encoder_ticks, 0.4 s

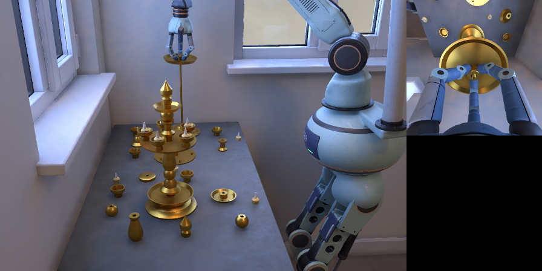R joints 27 33 73 2 67 2, 532 -275 317, 5 -4 -100, 87 -50 6, 17, tips 0 -16 145, 13 7 145, -17 9 145. Torso joints 308. Base. Camera 525 1285 648, -5 -92 -39, -100 5 -1
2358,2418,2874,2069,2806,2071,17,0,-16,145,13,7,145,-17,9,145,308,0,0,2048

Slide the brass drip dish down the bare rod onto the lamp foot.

2354,2337,3078,2068,2537,2069,2,0,-7,141,0,-1,137,0,0,135,308,0,0,2048
